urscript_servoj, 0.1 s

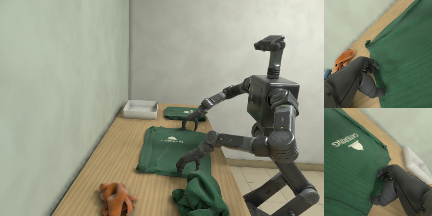R joints 28 66 -53 123 25 -63 64, 409 -289 26, 3 -1 -100, 100 -6 3, 60, tips 15 9 124, 21 84 126, 4 85 125, -13 85 122, -28 87 109. L joints 47 66 -70 113 34 -51 56, 456 293 26, 3 0 -100, -100 7 -3, 60, tips 15 -9 124, 21 -84 125, 4 -84 125, -13 -85 122, -28 -87 109. Torso joints 311. Base. Camera 572 1376 678, 3 -96 -29, -100 -4 5
servoj([0.4921, 1.1556, -0.9165, 2.1428, 0.4325, -1.0955, 1.1181]) # right
rq_move(95) # right
set_thumb([0.015, 0.009, 0.124]) # right
set_index([0.021, 0.084, 0.126]) # right
set_middle([0.004, 0.085, 0.125]) # right
set_ring([-0.013, 0.085, 0.122]) # right
set_little([-0.028, 0.087, 0.109]) # right
servoj([0.8234, 1.1526, -1.2163, 1.9648, 0.5937, -0.8972, 0.9807]) # left
rq_move(96) # left
set_thumb([0.015, -0.009, 0.124]) # left
set_index([0.021, -0.084, 0.125]) # left
set_middle([0.004, -0.084, 0.125]) # left
set_ring([-0.013, -0.085, 0.122]) # left
set_little([-0.028, -0.087, 0.109]) # left
set_torso([0.311])
set_base([0.000, 0.000, 0.0000])

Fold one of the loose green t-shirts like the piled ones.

servoj([0.4802, 1.1501, -0.9212, 2.1241, 0.4164, -1.0749, 1.1202]) # right
rq_move(94) # right
set_index([0.021, 0.085, 0.126]) # right
set_little([-0.028, 0.086, 0.110]) # right
servoj([0.8087, 1.1425, -1.2192, 1.9530, 0.5734, -0.8869, 0.9900]) # left
rq_move(95) # left
set_middle([0.004, -0.085, 0.125]) # left
